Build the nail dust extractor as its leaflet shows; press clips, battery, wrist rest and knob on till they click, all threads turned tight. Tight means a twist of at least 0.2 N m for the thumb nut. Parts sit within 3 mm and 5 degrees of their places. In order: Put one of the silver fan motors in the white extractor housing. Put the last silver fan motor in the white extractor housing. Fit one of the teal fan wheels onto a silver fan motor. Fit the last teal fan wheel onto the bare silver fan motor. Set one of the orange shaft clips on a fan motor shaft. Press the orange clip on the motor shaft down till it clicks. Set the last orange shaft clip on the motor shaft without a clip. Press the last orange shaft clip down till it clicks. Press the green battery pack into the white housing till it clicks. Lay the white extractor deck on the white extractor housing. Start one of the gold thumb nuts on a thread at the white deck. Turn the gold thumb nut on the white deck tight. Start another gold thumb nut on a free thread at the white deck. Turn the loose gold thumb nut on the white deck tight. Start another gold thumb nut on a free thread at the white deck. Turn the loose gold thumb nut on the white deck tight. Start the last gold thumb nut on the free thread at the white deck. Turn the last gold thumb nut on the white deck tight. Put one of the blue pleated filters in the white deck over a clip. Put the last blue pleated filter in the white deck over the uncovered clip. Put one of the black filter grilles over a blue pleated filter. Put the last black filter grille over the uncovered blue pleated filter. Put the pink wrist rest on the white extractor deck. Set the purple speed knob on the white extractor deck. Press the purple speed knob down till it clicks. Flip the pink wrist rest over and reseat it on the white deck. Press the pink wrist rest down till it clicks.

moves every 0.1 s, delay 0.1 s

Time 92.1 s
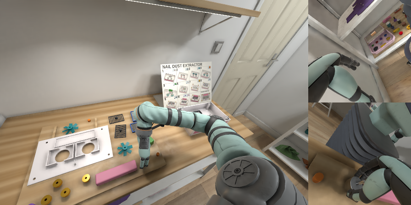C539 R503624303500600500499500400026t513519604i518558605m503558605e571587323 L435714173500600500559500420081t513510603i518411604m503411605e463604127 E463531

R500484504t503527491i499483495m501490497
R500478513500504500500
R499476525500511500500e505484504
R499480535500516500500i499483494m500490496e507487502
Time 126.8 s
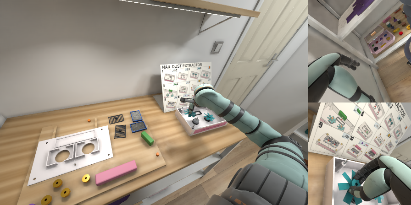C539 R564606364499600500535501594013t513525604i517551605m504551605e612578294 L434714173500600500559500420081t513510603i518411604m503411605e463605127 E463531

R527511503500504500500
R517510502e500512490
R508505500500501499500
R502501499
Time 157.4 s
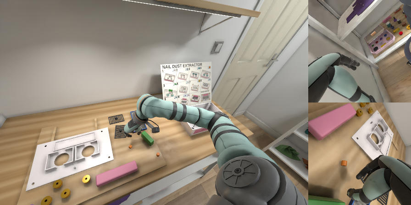C539 R489618329520595525406525479015t513520604i513559605m506537562e573583324 L435714173500600500559500420081t513510603i518411604m503411605e463604127 E463531

R496497492508511500500
R497498491508512500500
R497498491508511500500
R497498490508511500500
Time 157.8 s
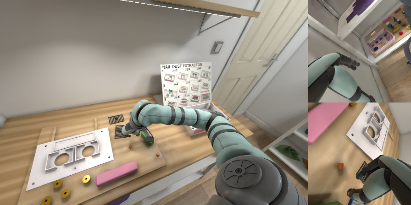C539 R488618327525591532404527499015t513520604i513559605m506537562e570584325 L435714173500600500559500420081t513510603i518411604m503411605e463604127 E463531

R497498490508511500500
R497498491508511501500
R496498491509511501500
R497498491509510501500
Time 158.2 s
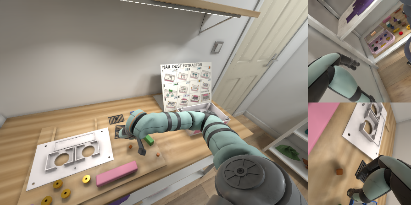C539 R486617324531587538405525518015t513520604i513559605m506537562e564585326 L435714173500600500559500420081t513510603i518411604m503411605e463605127 E463531

R497498491509510501500
R497498491509510502500
R497498491509510502500
R497499491509511502500
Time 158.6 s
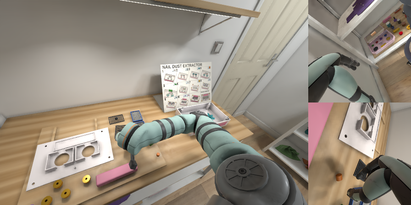C539 R485617320535582545409519536015t513520604i513559605m506537562e555588327 L435714173500600500559500420081t513510603i518411604m503411605e464604127 E463531

R497499490510510502500e474501501
R496498490510509502500e469483508
R495498490509509502500e459452517
R496498490509510503500e447429516
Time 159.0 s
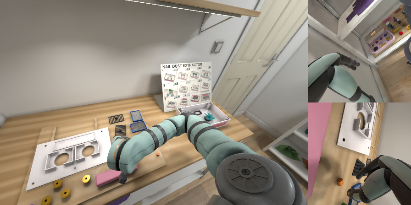C539 R483616316540576551415510551015t513520604i513559605m506537562e544586328 L435714173500600500559500419081t513510603i518411604m503411605e464604127 E463531

R498498493509510503500e446431506
R500497497506507502500e466459499
hold
hold
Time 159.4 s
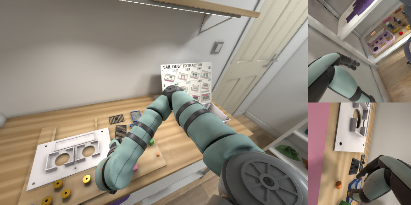C539 R482616314544570556421500562015t513520604i513559605m506537562e524561332 L435714173500600500559500420081t513510603i518411604m503411605e464605128 E463531

hold
hold
R501499499
R502501500
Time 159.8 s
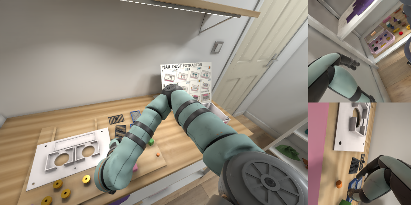C539 R482616314544571555422500562015t513520604i513559605m506537562e523561332 L435714173500600500559500420081t513510603i518411604m503411605e463604127 E463531

R503505501500499500500
R504507503e507510501
R504508503500499500500e507509501
R503508503500498500500e508510501
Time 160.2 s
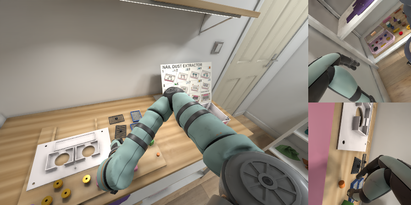C539 R483618315544571555421500562015t513520604i513559605m506537562e526563332 L435714173500600500559500419081t513510603i518411604m503411605e464604127 E463531

R504508503e509510500
R505508502e508509500
R504508502501499500500e507508500
R503509503500498500500e507506500
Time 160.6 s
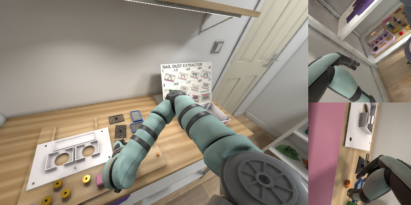C539 R484622316543571556420500560015t513520604i513559605m506537562e529567332 L435714173500600500559500420081t513510603i518411604m503411605e464604127 E463531

R503508503e506504501
R503506501500499501500e504502501
R502502500
hold
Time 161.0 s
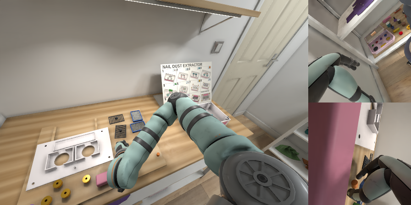C539 R485626317541571557419500559015t513520604i513559605m506537562e531569332 L435714173500600500559500419081t513510603i518411604m503411605e464604127 E463531

hold
hold
Rt500503500i500497500
Rt500504500i500496500
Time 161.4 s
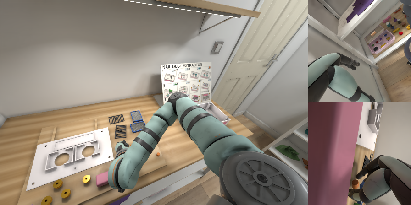C539 R485627317541571557419500558015t513520604i513559605m506537562e531569332 L435714173500600500559500420081t513510603i518411604m503411605e464604127 E463531

hold
R501499500t500504500i500496500
Ri500496500
Rt500503500i500496500
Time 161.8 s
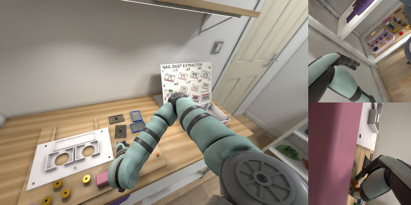C539 R485627318541571557419500558009t512524604i513554605m506537562e532569332 L435714173500600500559500420081t513510603i518411604m503411605e464604127 E463531

Rt500503500i500496500
Rt500504500i500495500
hold
Rt501500500i500498499
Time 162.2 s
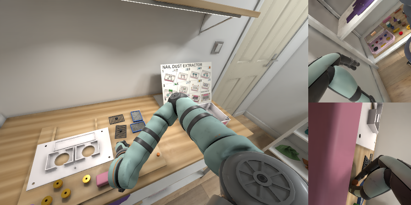C539 R485627318541571557419500558004t512527604i513551606m506537562e532569332 L435714173500600500559500420081t513510603i518411604m503411605e464604127 E463531

Rt501504499i501494498m500500499
Rt501508497i502490496m500500497
Rt501511496i502489496
Rt501510497m500500497
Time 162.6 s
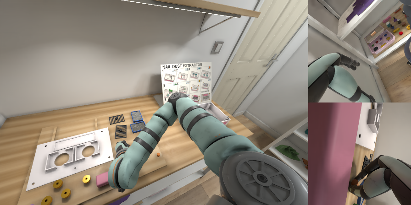C539 R485627318541571557419500558003t513528604i513549605m506537560e532569332 L435714173500600500559500420081t513510603i518411604m503411605e464604127 E463531

Rm500500497
hold
Rt501508498i501492498m500500497
Rt501509497i501491497
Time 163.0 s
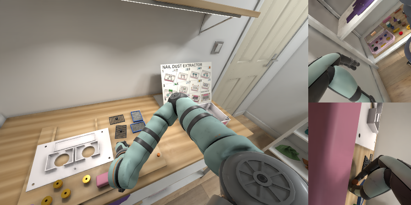C539 R485627318541571557419500558002t513528604i513549605m506537557e532569332 L435714173500600500559500420081t513510603i518411604m503411605e464604127 E463531

Rt501508498i501492498m500500498
Rt501510497i501491497m500500498
Rt501508498i501492498m500500498
Rt501510497i501491497m500500498
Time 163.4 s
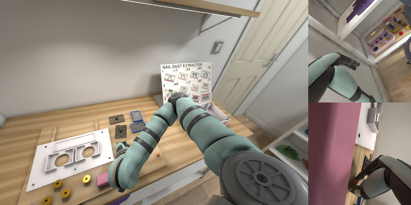C539 R485627318541571557419500558002t513528604i513549605m506537555e532569332 L435714173500600500559500420081t513510603i518411604m503411605e464604127 E463531

Ri502491497m500501498
R500496499
R499491497e493490501
R498488496t501508497i501492497e490486501
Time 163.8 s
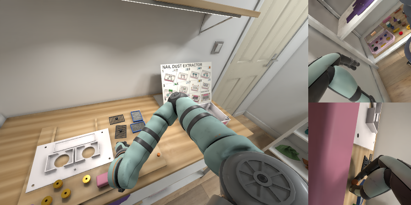C539 R485626317541571557419500558003t513528604i514549605m506538553e531569332 L435714173500600500559500420081t513510603i518411604m503411605e464604127 E463531

R498487496t501505499i500496499
R499486496t501504499i500497499m500499502
R499487496
R498487496m500499503
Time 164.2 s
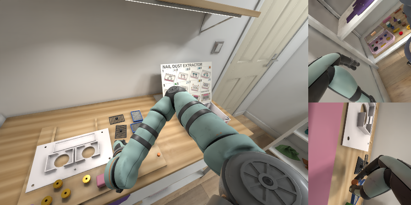C539 R484620316541571557419500558003t513528604i513550606m506538553e528563332 L435714173500600500559500420081t513510603i518411604m503411605e464604127 E463531

R498487496
R500488499498500500500
R503489506495500503500
R505492510492500506500
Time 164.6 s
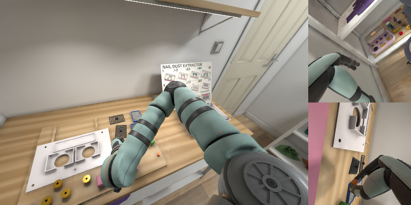C539 R484616315541572556419501558003t513528604i513550606m506537556e526558333 L435714173500600500559500420081t513510603i518411604m503411605e464604127 E463531

R507495511489501508500e548516506
R507496511487500510500t501505499i501494498e550511503
R506497511486500511500t500504499i500495498
R505498510486500511500i500496499
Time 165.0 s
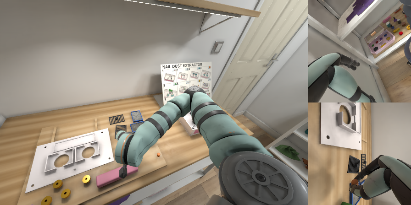C539 R486614320531586541419501559003t513528604i514550605m506537556e545563335 L435714173500600500559500419081t513510603i518411604m503411605e464604127 E463531

R504497510486500511500
R505498510485500511500t501504499
R505498510485500511500
R505499510485500511500t501505498i501494498
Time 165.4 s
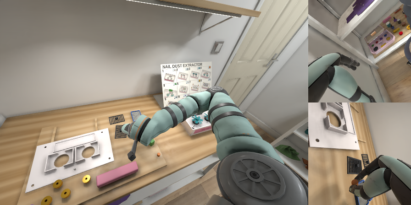C539 R487614324516596521419501559003t513528604i513550606m506537556e564560333 L435714173500600500559500419081t513510603i518411604m503411605e464604127 E463531

R505499510486499511500t501504499i501495499
R505499510486500511500t500504499
R505499509485500511500
R506500509485500511500
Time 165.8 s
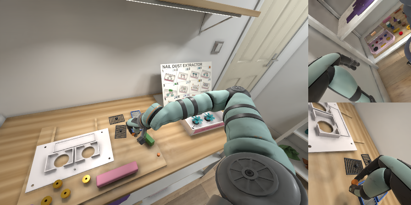C539 R489614328500600500419500559003t513528604i513550606m506537556e578555329 L435714173500600500559500419081t513510603i518411604m503411605e463604127 E463531

R506500507485500511500
R505501503485500511500i500496498
R503501497485500511500
R501500492485500511500
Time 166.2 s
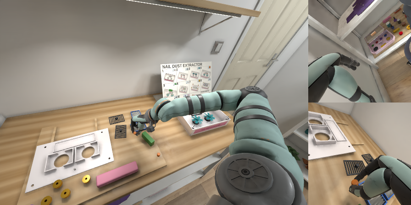C539 R490615330484596477419500558003t513528604i513550605m506537556e586552324 L435714173500600500559500419081t513510603i518411604m503411605e463604127 E463531

R500500491485500510500
R500500491486500510500
R499500491486500511500
R499501491485500511500
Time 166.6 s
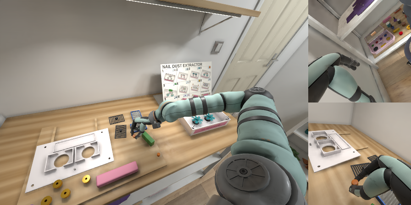C539 R490615326469585457419500558003t513528604i513550605m506537556e590551322 L435714173500600500559500419081t513510603i518411604m503411605e463604127 E463531

R499501491485500510500
R499502493489500508500
R499505494
R498507495499500501500
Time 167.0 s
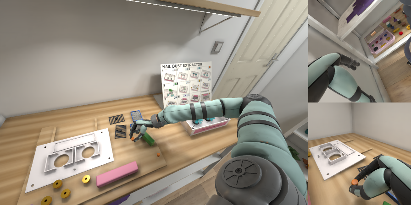C539 R489617322459571443419500558003t513528604i513550605m506537556e592557321 L435714173500600500559500419081t513510603i518411604m503411605e463604127 E463531

R498507496
R498508496e497503502
R498508496e497503502
R498507496e496504502
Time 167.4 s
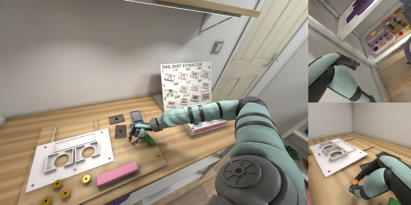C539 R488621321459571442419500558003t513528604i513550605m506537556e591560321 L435714173500600500559500420081t513510603i518411604m503411605e463604127 E463531

R498508496e497505502
R498508496e496506502
R498508496e496505502
R499505497
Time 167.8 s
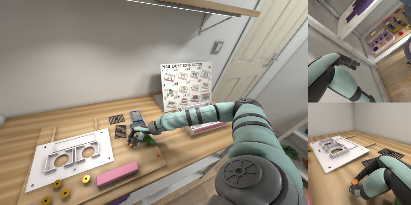C539 R487625319459571442419500558003t513528604i513550605m506537556e589562322 L435714173500600500559500419081t513510603i518411604m503411605e463604127 E463531

hold
hold
hold
Rt500502500i500498500
Rt500501500i500499500
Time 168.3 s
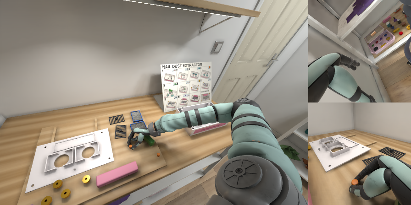C539 R487626319459571443419500558003t513528604i513550605m506537556e588563322 L435714173500600500559500420081t513510603i518411604m503411605e463604127 E463531

Rt500499500i500501500
Rt500498500i500502500
Rt500497500i500502500
Rt500497500i500503500
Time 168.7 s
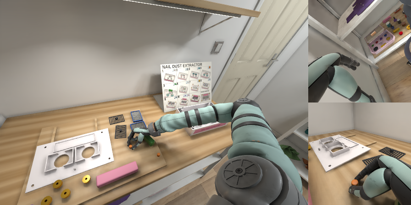C539 R487626319459571443419500558006t513526604i513552605m506537556e588563322 L435714173500600500559500420081t513510603i518411604m503411605e463604127 E463531

Rt500495500i500506500m500500502
Rm500499503
Rm500499503
Rm499500504
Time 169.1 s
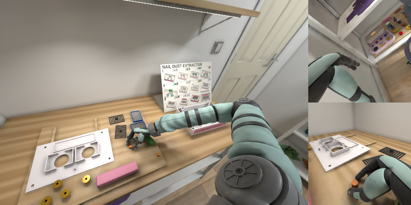C539 R487626319459571443419500558013t512521604i513557605m506536558e588563322 L435714173500600500559500420081t513510603i518411604m503411605e463604127 E463531

Rm499500504
Rm500500502
R500498499m500500502
hold
R500496499
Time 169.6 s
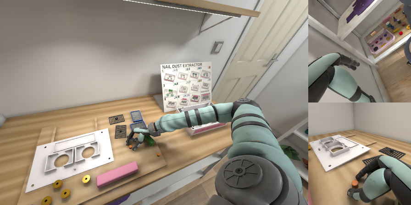C539 R487626319459571443419500558014t512521604i513558605m505536562e588563322 L435714173500600500559500420081t513510603i518411604m503411605e463604127 E463531

R500493499
R500488499
R500481499
R500475499502498501500
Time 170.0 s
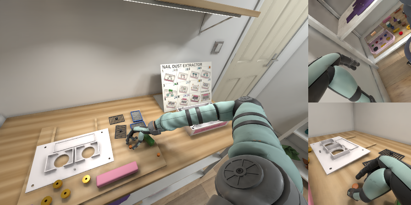C539 R487623319459571443419500558014t512521604i513558605m505536563e588561322 L435714173500600500559500420081t513510603i518411604m503411605e463604127 E463531

R500471499505495501500
R500469499507493501500
R500469498508491501500
R499470498508490501500
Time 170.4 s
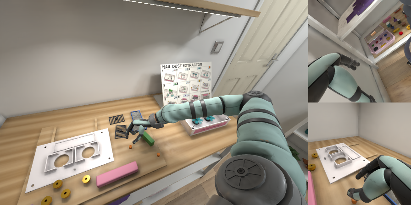C539 R487611319462575445414495551014t512521604i513558605m505536563e590554322 L435714173500600500559500420081t513510603i518411604m503411605e463604127 E463531

R499470498509491501500
R499470499509491501500
R499469499509491500500
R499470498509491500500
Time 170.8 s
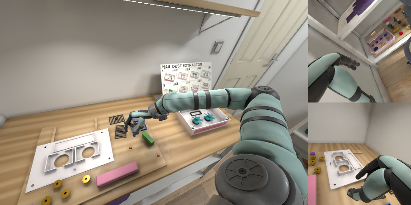C539 R487599319469582451408488538014t512521604i513558605m505536563e591549321 L435714173500600500559500420081t513510603i518411604m503411605e463604127 E463531

R500470498509491500500
R500470498509491499500
R499470498509491499500
R499470498509491499500
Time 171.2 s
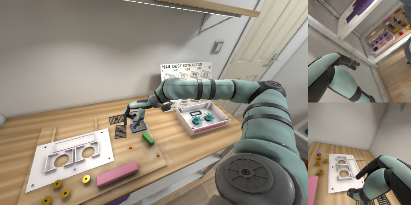C539 R487586319477588460404485523014t512521604i513558605m505536563e591544320 L435714173500600500559500420081t513510603i518411604m503411605e463604127 E463531

R498470498509491498500
R496471496509492498500e491490504
R493472493509492498500
R489473490509492497500
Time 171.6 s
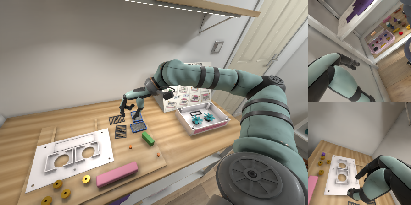C539 R485574318484594470401485508014t512521604i513558605m505536563e588540321 L434714173500600500559500420081t513510603i518411604m503411605e463605127 E463531

R485476488510492497500
R483479487510492497500
R482481486510492497500
R481482485509493496500
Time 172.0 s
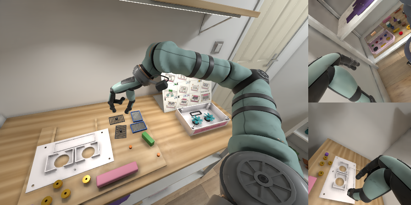C539 R479565314492598483401490494014t512521604i513558605m505536563e579538327 L435714173500600500559500420081t513510603i518411604m503411605e463605127 E463531

R480483484510493496500
R481485485509493497500
R483487487508494497500
R489491490506496498500
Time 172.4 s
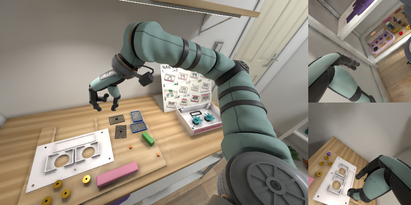C539 R471558309499600496402498482014t512521604i513558605m505536563e564535331 L435714173500600500559500420081t513510603i518411604m503411605e464605127 E463531

R496496495
R500498499
hold
hold
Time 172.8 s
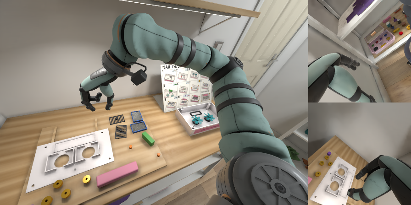C539 R468557307500600500402500480014t512521604i513558605m505536563e559533332 L435714173500600500559500420081t513510603i518411604m503411605e463604127 E463531

B500498495
B502491482
B503482464
B504475450
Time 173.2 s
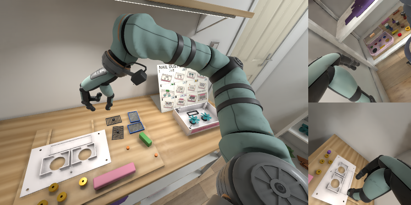C539 R469557307500600500402500480014t512521604i513558605m505536563e558533334 L436715174500600500559500420081t513510603i518411604m503411605e465605127 E463531

B504472444
B504472445
B504477454
B503485469
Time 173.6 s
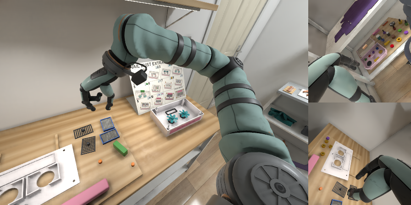C540 R468557307500600500402499480014t512521604i513558605m505536563e555533331 L434714172500600500559500420081t513510603i518411604m503411605e463604124 E463531

hold
hold
hold
hold
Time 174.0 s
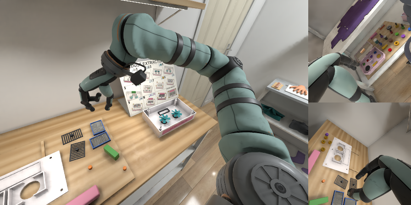C539 R468557307500600500402500480014t512521604i513558605m505536563e558533332 L435714173500600500559500420081t513510603i518411604m503411605e463604127 E463531

hold
hold
hold
hold
